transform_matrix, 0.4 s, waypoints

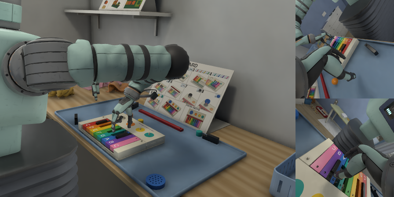R 377 -57 77, -2 -1 -100, -100 0 2, 37, tips 13 6 105, 13 73 105, 6 37 62. L 429 243 108, 0 0 -100, 34 94 0, 36, tips 13 -6 104, 13 -72 106, 5 -37 62. Base. Camera -96 -758 474, 61 72 -32, 77 -64 4
right matrix: 0.000 -1.000 -0.015 0.377 -1.000 0.000 -0.010 -0.057 0.010 0.015 -1.000 0.077; gripper: 0.037; thumb: 0.013 0.006 0.105; index: 0.013 0.073 0.105; middle: 0.006 0.037 0.062
left matrix: -0.942 0.337 0.000 0.429 0.337 0.942 -0.002 0.243 -0.001 -0.002 -1.000 0.108; gripper: 0.036; thumb: 0.013 -0.006 0.104; index: 0.013 -0.072 0.106; middle: 0.005 -0.037 0.062
base: 0.000 0.000 0.000

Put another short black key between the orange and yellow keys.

right matrix: -0.107 -0.990 0.093 0.392 -0.994 0.105 -0.018 -0.074 0.008 -0.095 -0.995 0.111; thumb: 0.013 0.005 0.105
left matrix: -0.927 0.375 -0.001 0.382 0.375 0.927 -0.004 0.242 0.000 -0.004 -1.000 0.093; gripper: 0.039; thumb: 0.013 -0.003 0.104; index: 0.013 -0.075 0.106
